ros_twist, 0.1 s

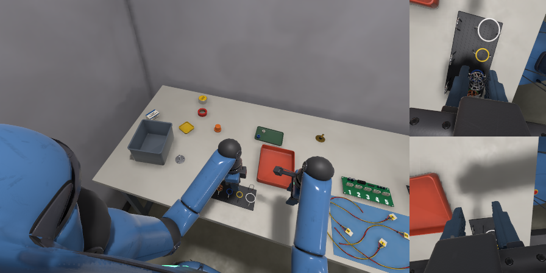R 503 -142 144, 6 1 -100, -99 -12 -6, 42. L 474 62 120, 2 -22 -98, -98 -18 2, 27. Base. Camera 100 31 862, 57 26 -78, 41 -91 0

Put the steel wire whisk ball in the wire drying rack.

right_twist: {linear: {x: 0.000, y: 0.000, z: 0.000}, angular: {x: 0.00, y: 0.00, z: 0.00}}
right_gripper: {position: 0.042}
left_twist: {linear: {x: -0.017, y: -0.079, z: -0.063}, angular: {x: -0.11, y: -0.06, z: -0.21}}
left_gripper: {position: 0.020}
cmd_vel: {linear: {x: 0.000, y: 0.000}, angular: {z: 0.00}}
